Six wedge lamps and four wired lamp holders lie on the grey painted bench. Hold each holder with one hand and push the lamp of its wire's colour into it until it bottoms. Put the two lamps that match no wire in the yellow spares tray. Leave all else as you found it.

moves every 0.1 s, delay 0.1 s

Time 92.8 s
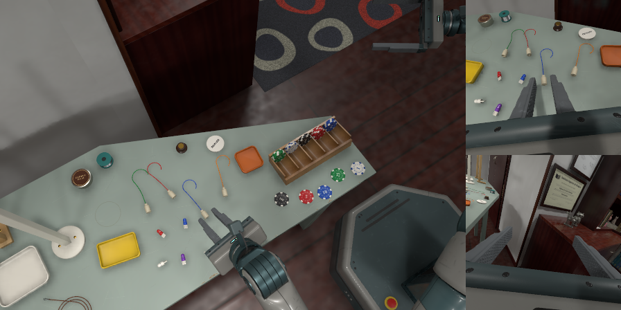C569 R597720437401513510507480598128e709770389 L486744304453568556577500564030e568725205

hold
L501499500500500501497
L500501501500500501497
L499503502
L498505502500501500500
L499505502
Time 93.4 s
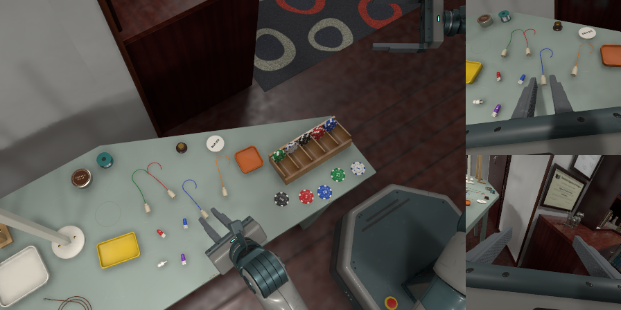C569 R597720437401513510507480598128e709770389 L485745305453568556577500564027e568725205

L499505502
L499505502500501500500
L499505502
L499505502e498498500
L499505502
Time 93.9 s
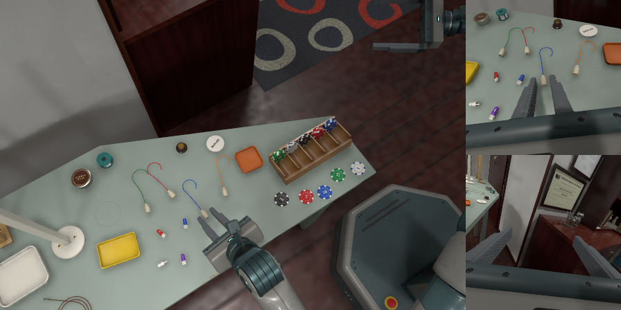C569 R597720437401513510507480598128e709770389 L484747306454568557578500563027e568726206

L499505502500501500500
L500504502
L500503501
L501502500
L501502499
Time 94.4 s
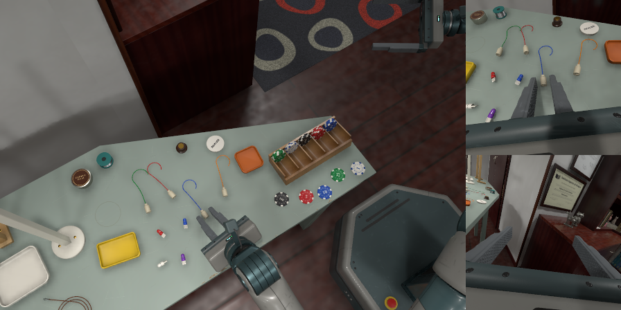C569 R597720437401513510507480598128e709770389 L483750307455568557578500562027e567725206

hold
L501501500
L501502500
L501502500
L501503500
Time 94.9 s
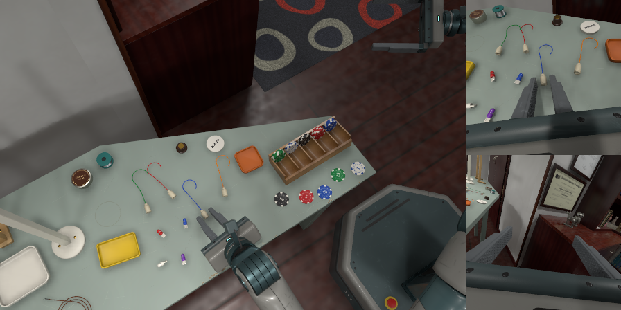C569 R597720436401513510507480598128e709770389 L483751307455568557578500562027e568726206

L501499500500500500500
hold
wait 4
L501498500
L502498500500500500473
hold
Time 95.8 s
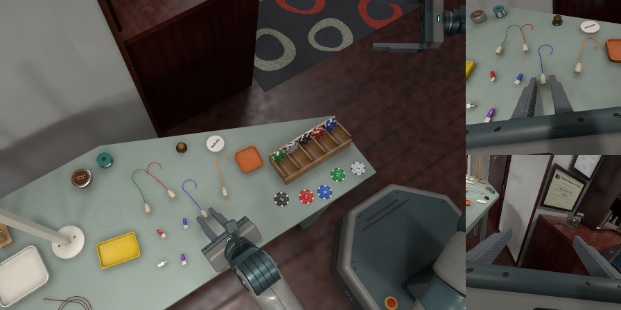C569 R597720437401513510507480598128e709770389 L483751307455568557578500562027e568726206

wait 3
L501498500
hold
hold
R498493494502499500460 L502494499
R493485488504497500460 L504489498501500499500
R485472477509493500460 L508476500502498495500
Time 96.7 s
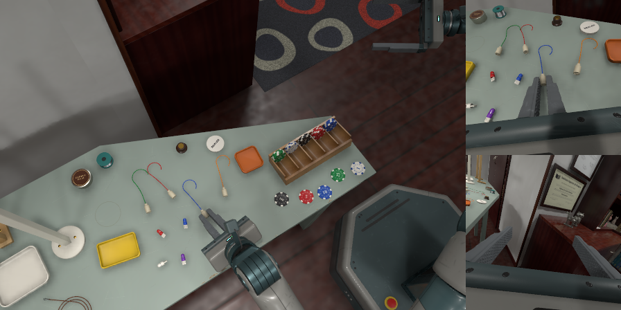C569 R597720436401513510507479598128e709770389 L484750307455568557578500562013e568726206

R478462468512491500460 L513464503505496490500
R473455460515488500460 L519451510507493483500
R471451456516488500460 L523443516510491478500e471478508
R470451454516487500478 L528438521511490474500e466474511
R469451452516487500500 L530437523512490473500e466474513
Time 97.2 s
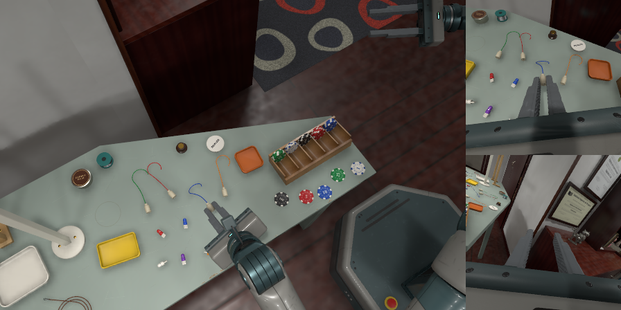C569 R588705423401512499495463593043e698764397 L489735309462570560572482567013e562721207

R469453451517487500500 L532436524513490472500e467474514
R468455450517487500500 L533436525513489472500
R467457449517487500500 L534436526513489472500
R466459448517487500500 L535437527513489472500
R466462447517487500500 L536440529513490472500
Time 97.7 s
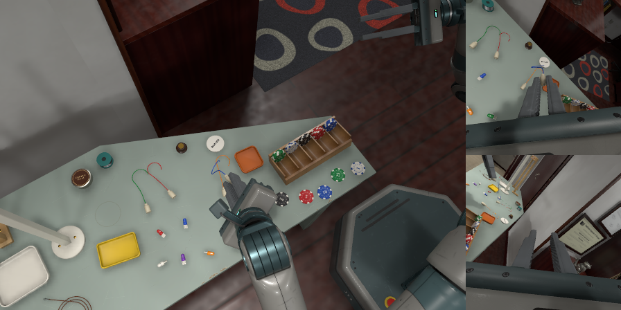C569 R574685402402514484479442578030e679750408 L501709320480570568546445570013e548710212

R465464446516487500500 L538443533513490472500
R465467444516487500500 L540446536513489472500e479471513
R464470444516487499500 L542449539513489471500e481471512
R463475445516488500500 L544452541514489472500e484472510
R463479449515489500500 L545455543514490472500
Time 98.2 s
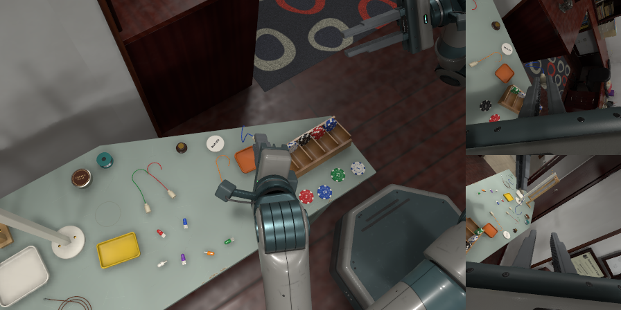C569 R558671379407520470465425557030e659732412 L517685334494562579507422562013e538698218

R464487458511492500500e473462502 L545458543514490473500
R467494469507494500500e483469504 L542461542513490474500
R474500481e491479505 L535469534510492479500
R482502489e496489503 L526477525508495485500
R491502495e499495502 L515486513505497491500
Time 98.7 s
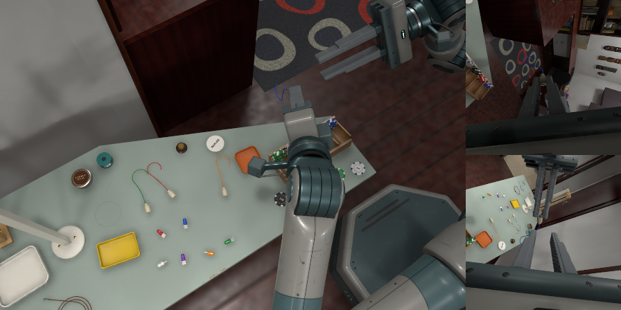C569 R543666362411526463459418540030e648716412 L534669352502547588467417545013e532685223

Re500498501
L503497501
R501499500
hold
hold
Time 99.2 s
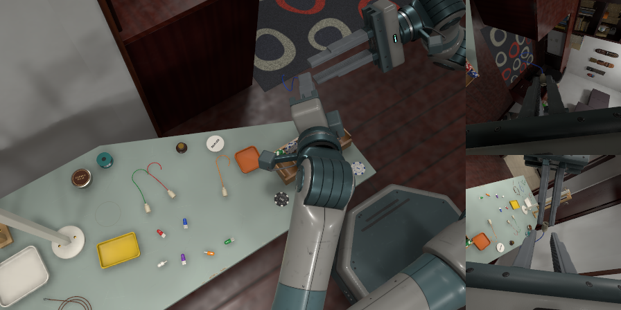C569 R540667361411526462459418540030e647715412 L537665355503543590459418540013e531683224

hold
hold
R503498499
hold
hold
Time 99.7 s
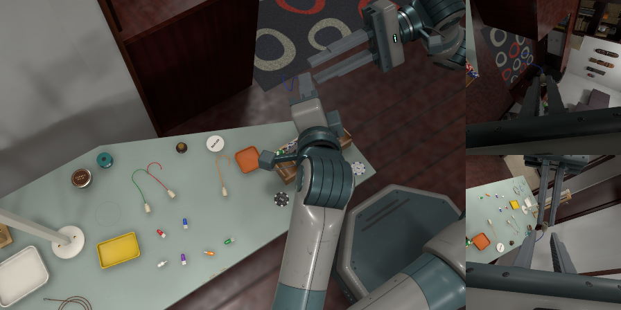C569 R540667361411526462459418540030e647715412 L537666355503543590460418540013e531683224

hold
R498499498500500500496
R494500497
R490501494e495496497
R488502494e496493500
R489501494e498491503
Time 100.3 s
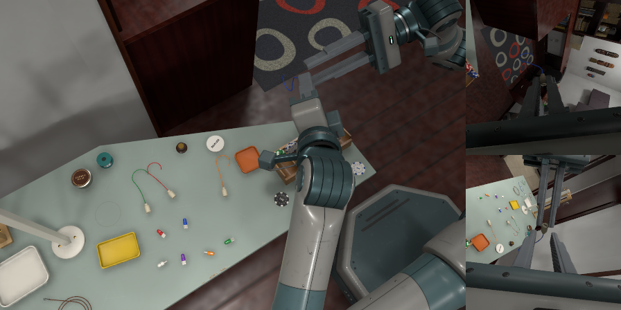C569 R538667360411526462459418540030e646715412 L537666355503543590460418540013e531683224

R492501496e499491505
R496500497e500494504
Re500497502
hold
R501499500500501501474
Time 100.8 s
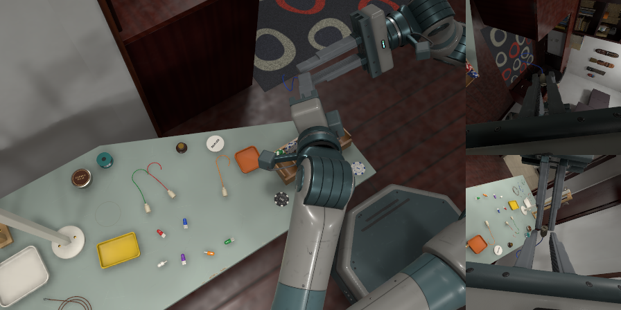C569 R535668358411526462459418540026e646711413 L537666355503543590460418540013e531683224

hold
hold
R501499500500500500500
hold
hold
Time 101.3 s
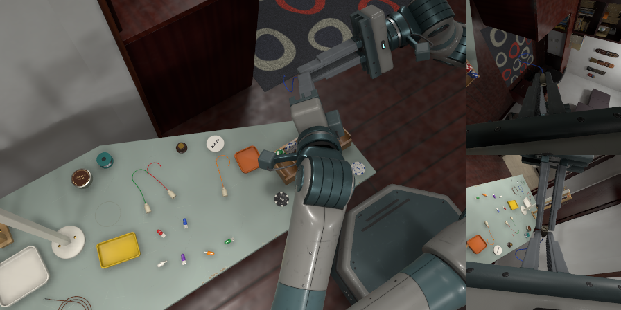C569 R535668358411525463460418540013e646712413 L537666355503543590460418540013e531683224

hold
hold
R503502500502497501500 L502499500500500500510
R504507501504494502500 L502498499500500500509
R506516501508488504500 L502497496
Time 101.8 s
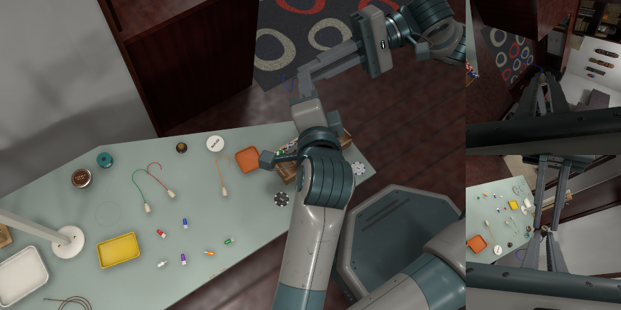C569 R535668358411525462460417539013e646712413 L537666355503543590460418540023e531683224

R508523502512482506500 L501495492
R510531501516477507500 L497494486500501502500
R511532503517475509500 L492497481499504504500
R511534503517475509500 L482508480498508510500
R512534503517475509500 L471520482496512516508
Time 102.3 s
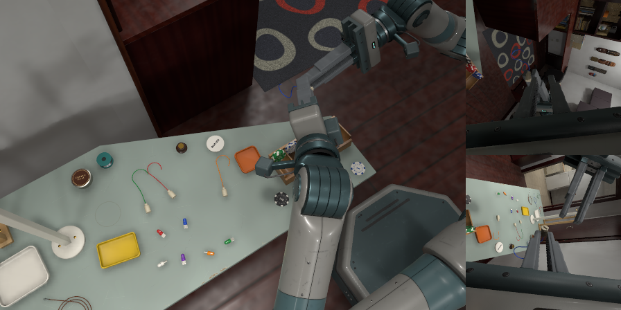C569 R538680359422527443461408510013e653714419 L535665351504544590463417542022e532686223

R512534504517474509500 L461532485494516521500
R512535504518474509500 L455539487493518524500
R513535505518474509500 L453543486493520526500
R513535505518474509500 L453545484493520527500
R513534505517475508500 L454546481493520527500e501502499
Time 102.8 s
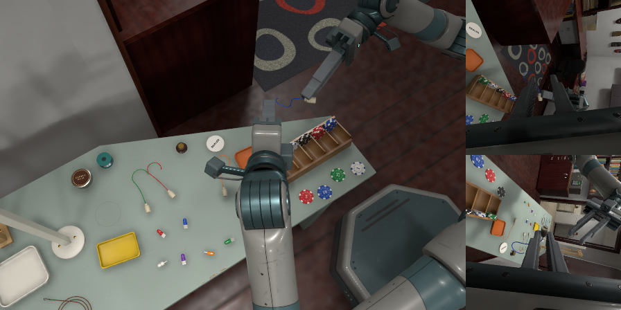C569 R542695362443534425476406475013e654715420 L517679344511553584502416554030e533692222

R512532505516477508500 L456546478493519527500e501501499
R510525504513481506500 L458546475493519527500e502500497
R508518503510487505500 L459547473493519527500e501501499
R505509502506492502500 L461547471493520527500
R503504501503497501500 L462547468492520526500
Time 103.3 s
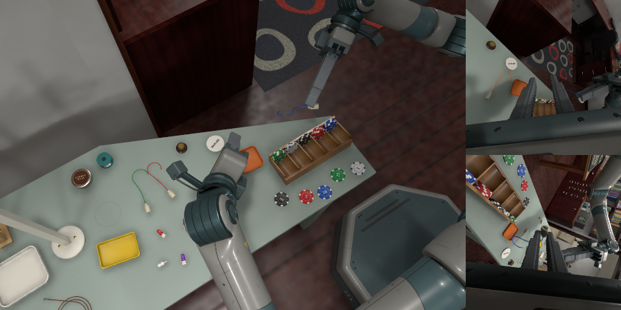C569 R546707363461545419496412453013e650711418 L499700334511566575548431554030e534693221

L464547466492520526500
L464547465493519527500
L467547463493519527500
L468547461493520527500
L470547459492520527500
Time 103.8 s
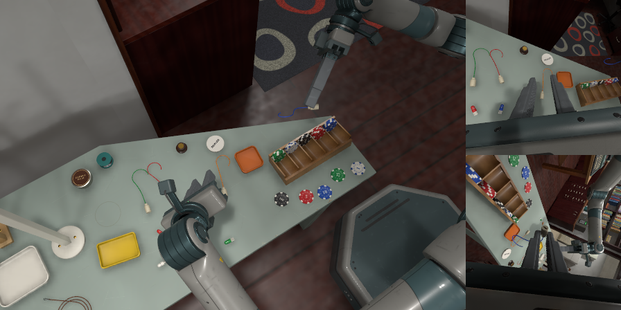C569 R546707364463546419497412452013e650710418 L483720320504576565583461540030e537698220

L472546459492519526500e512514491
L475544464493517524500
L479540470494515520500
L486532481496510514500
L492522491
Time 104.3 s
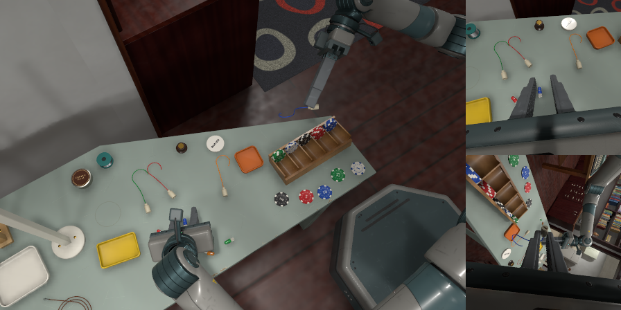C569 R546707364463546419497412452013e650710418 L472739304493581558598495518030e542705216

L497511497499502504500
hold
hold
hold
L501503501500499500494
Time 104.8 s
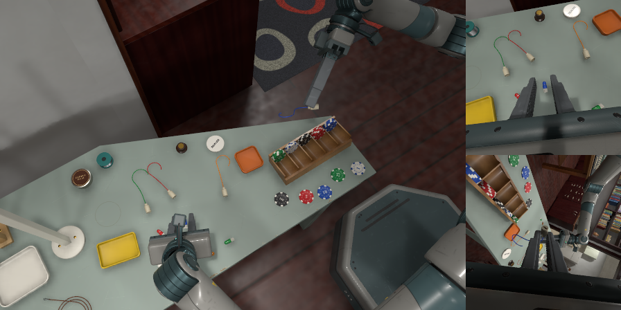C569 R546707364463546419497412452013e650710418 L470744303491582557599500515030e544707216

L501508502500498500500
L501513504500497500500
L501515505
L501514504
L501510503500499500500
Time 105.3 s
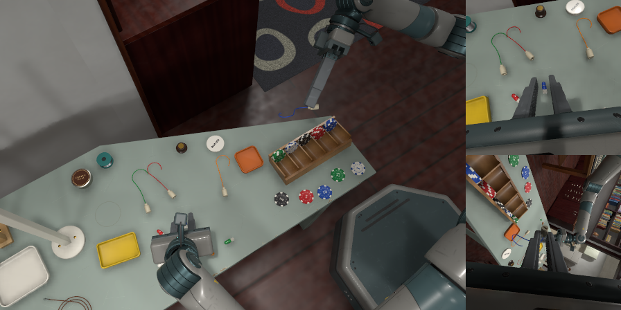C569 R546707364463546419497412452013e650710418 L470749305490582556599500517024e544708216

L501505501
hold
L501499500
L501499500500500500476
hold
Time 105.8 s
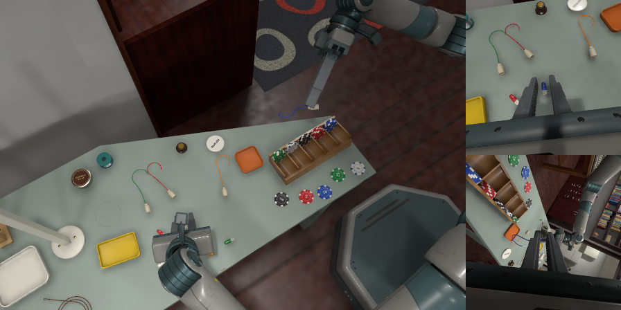C569 R546707364463546419497412452013e650710418 L470751305490582556598500518023e544709216

hold
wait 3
L502495499
L504490498501501501500
L512483500503505503500
L522477504505509505500
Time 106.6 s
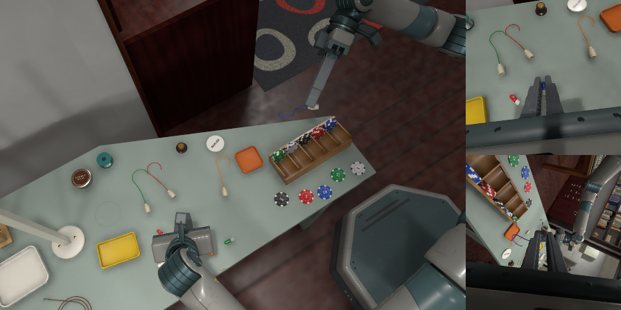C569 R546707364463546419497412452013e650710418 L470750305490582557598500518009e544709216

L537473512508516509500
L548472519511521512500
L557473524513525514500
L560474527514526515500
L561475529515527515500
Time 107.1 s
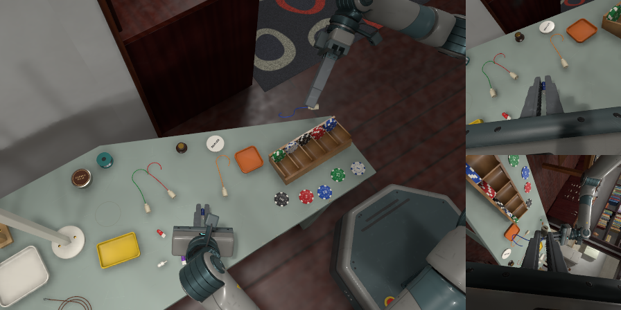C569 R546707364463546419497412452013e650710418 L485740310493574567599513496009e552717213

L562477531515527515500
L562478532515527515500e513523505
L562480533515527515500
L562482534514527515500
L561483534514527515500
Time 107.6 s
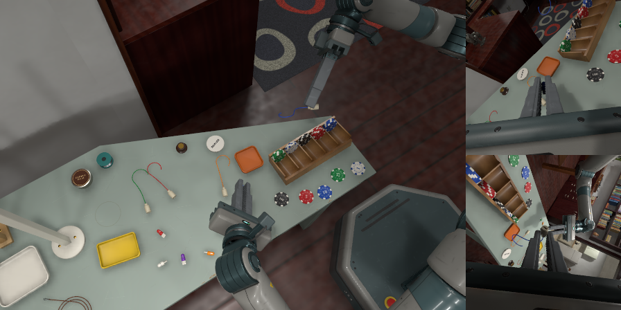C569 R546707364463546419497412452013e650710418 L510731324507558581585539465009e559728214

L561483534515527515500
L561484534515527515500
L562486535515527515500
L562487535515527516500
L562488535515527516500
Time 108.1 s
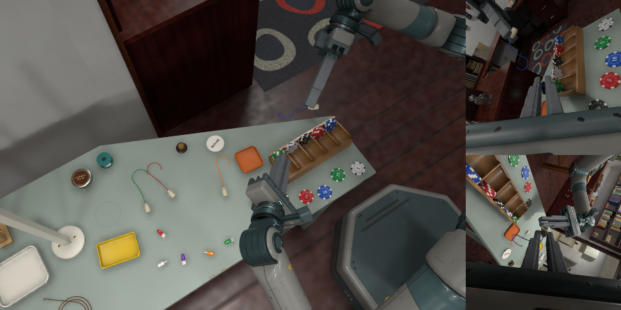C569 R546707364463546419497412452013e649710418 L535725339528545585556564448009e559736221

L560489534514527516500e483508531
L555489532513525514500e479505533
L548489529511522513500e478502533
L533490522508516509500e482501527
L520491514505510505500e487499519
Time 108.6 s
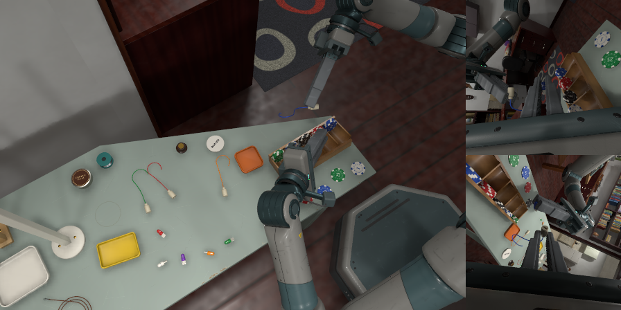C569 R546707364463546419497412452013e650710418 L559720353550538578519583448009e552740233

L509494507503505502500
hold
hold
hold
L500490505503500501500
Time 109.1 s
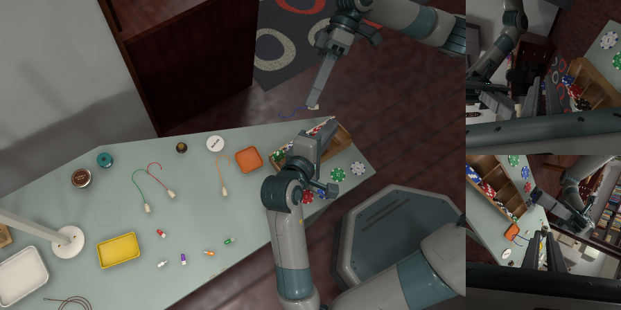C569 R546707364463546419497412452013e650710418 L563718357555536575511586451009e549739238

L499480511505499501500
L498470517508499501500
L497467519509500501500
L495473515508500501500
L494482509
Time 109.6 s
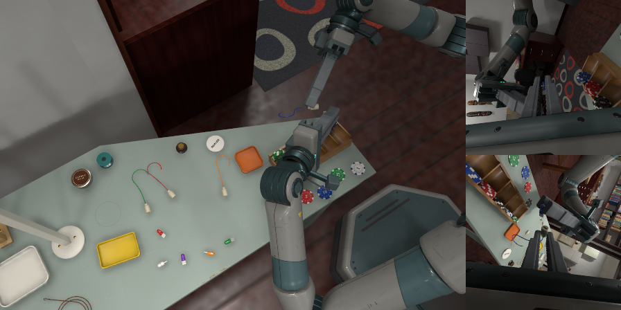C569 R546707364463546419497412452013e650710418 L562709363554530578510590458009e546739243

L493492503
L494496501502500500500
L494499500501500500500
L496499499500500500500
L496499499494500500500
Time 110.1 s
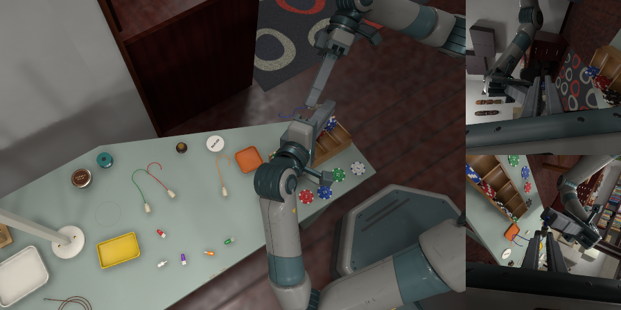C569 R546707364463546419497412452013e650710418 L559707364554528579509592462009e544739247

L497499499488500500500
L498499500484501500500
L498499500483501500500
L497499500484500500500
L497498499486500500500
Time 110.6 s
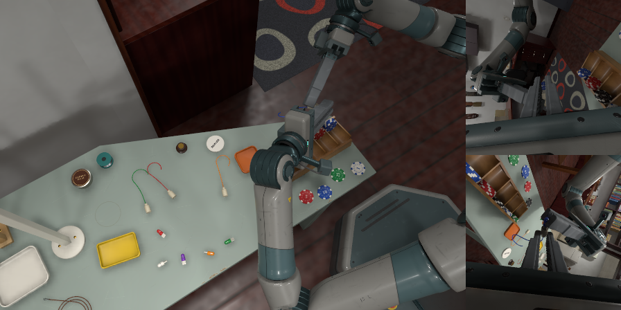C569 R546707364462545419497412452013e650710418 L558707364556541572509583445009e536729247

L495498499494499501500
L493499499501499501500
L493499499504498501500
L494499499
hold
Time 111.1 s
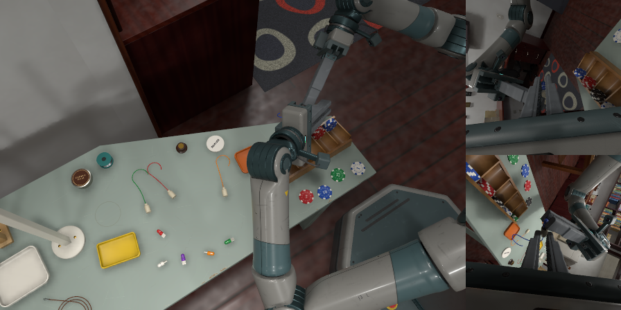C569 R545707364461545420497412452013e649710418 L557707364556544570509580441009e532723248

hold
L495499500
L494499499501499501500
L492499499501501501500
L490499498501503502500
L492499499500500504500
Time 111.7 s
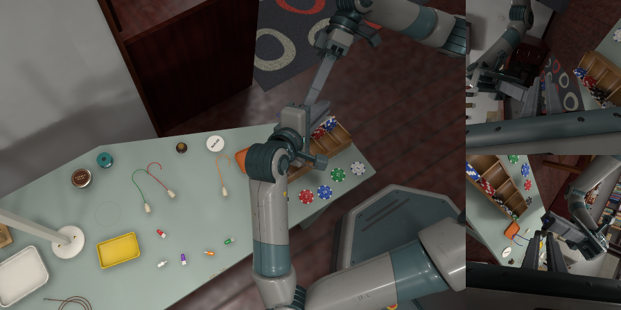C569 R545707364461545420497412452013e650710418 L556707364557544569509581442009e533724248

L493499500499494506500
L494498501499491502500
L495497500500493497500
L494497500500497497500
L495499499500500500500
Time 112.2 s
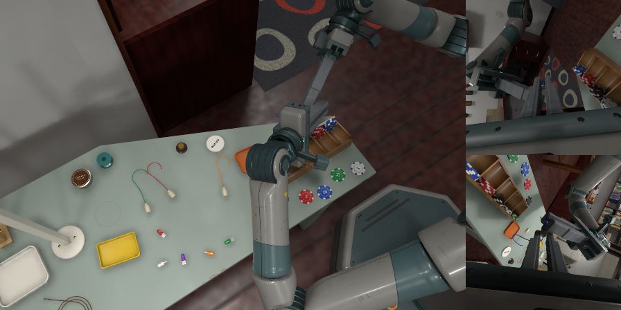C569 R545707364461545420497412452013e650710418 L555707364555545571509581442009e533724247

L499499500
L504499500500500502500
L506498500500499501500
L507498500
hold
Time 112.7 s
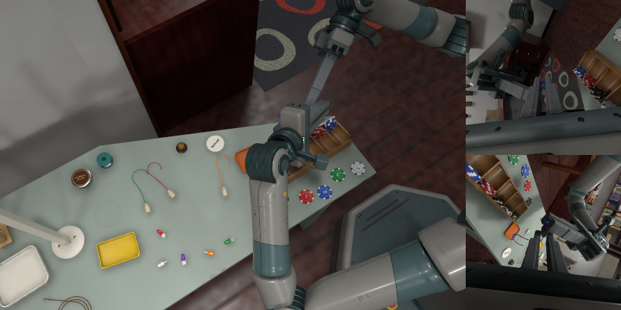C569 R546707364462545420497412452013e650710418 L556707364556544570510581442009e533724247

hold
hold
R501499500500500500510
R501499500500500500509
hold
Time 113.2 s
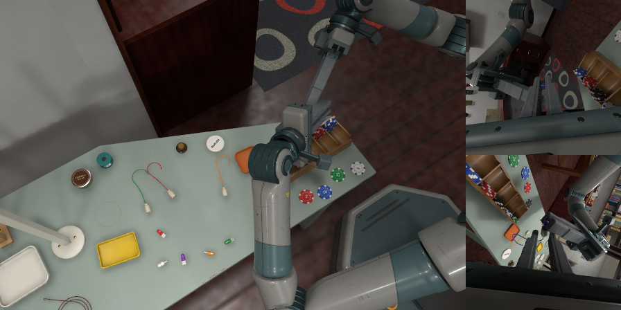C569 R546707364463546419497412452023e650710418 L557707364555544570510581442009e533724247

hold
R501498500
R497496504
R493494509 L501499499500500499500
R490492513 L496501495498497498500
R489492514 L488503488496493496500
R493493510 L476507477492486493500
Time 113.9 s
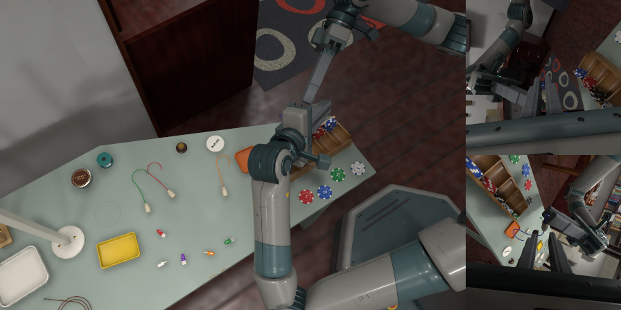C569 R544706366463546419497412452022e648707417 L556707364556544571511580441009e533724247

R497496505 L465510467488480490500
L456513461485475487500
L450515460484473486500
L446516462483472486500
L443517465483472486500
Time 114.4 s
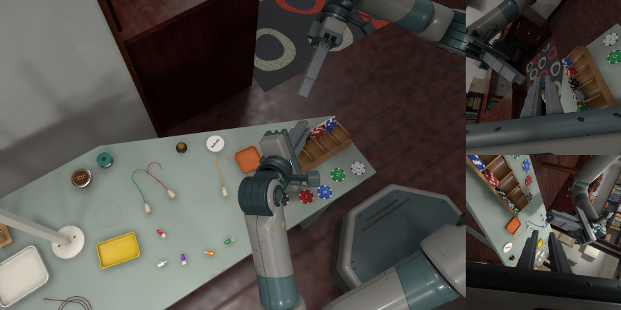C569 R541705369463546419497412452022e646704417 L542711351541548577540566437009e540724232

L440518468483472486500
L438518471483471486500
L436519474483471486500
L435519476482471486500
L435519479482471486500e485466495
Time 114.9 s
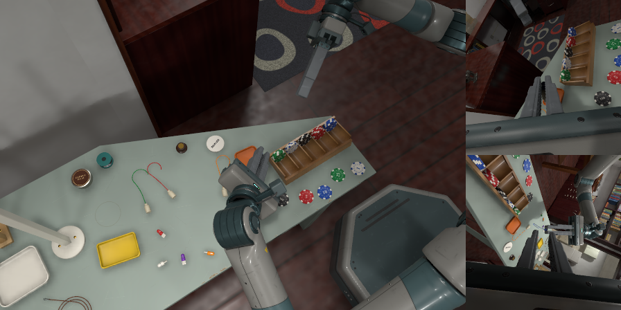C569 R541705369463546419497412452022e646704417 L516719337522560577576539448009e544719224

L434519482482471486500e481461499
L434519485483471486500e478457503
L435520488483472487500
L444525494485475489500
L455530501488479492500
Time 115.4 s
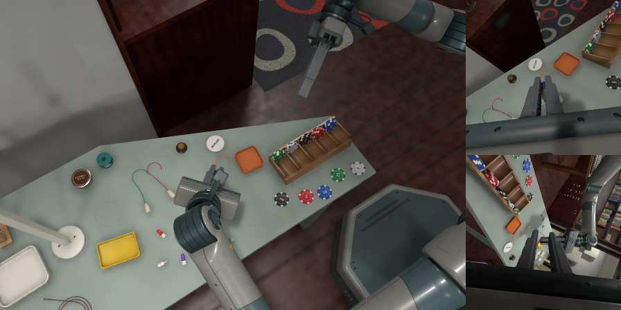C569 R541705369463546419497412452022e646705417 L489728329508575565597510477009e536704224

L472538510492486495500
L485543517
L495540519
L499533516
L501521510
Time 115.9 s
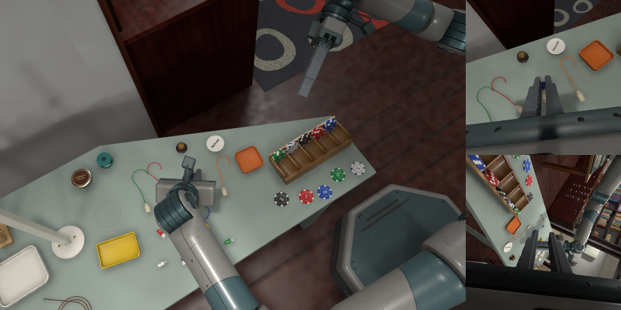C569 R541705369463546419497412452022e646705417 L476744334503582557600499495009e528689229

L501513505501499501512e495495507
L501505502
hold
hold
hold
